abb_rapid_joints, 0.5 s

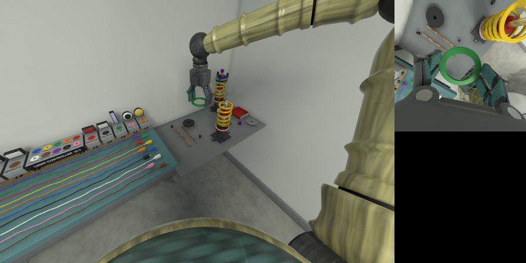R joints 142 30 43 103 131 70 92, 713 -141 1017, 1 0 -100, -71 -71 -1, 84. Torso joints 487. Base. Camera 133 -16 1342, 73 -14 -67, -19 -98 0
MoveAbsJ [142.3,29.9,43.0,103.3,130.9,70.3,92.3], vmax, fine, tool0;
g_MoveTo 83.8;
Set_torso [486.7];
Set_base [0.0,0.0,0.0];

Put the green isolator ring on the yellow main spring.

MoveAbsJ [146.4,37.0,40.3,99.0,130.1,78.3,83.8], vmax, fine, tool0;
g_MoveTo 72.5;
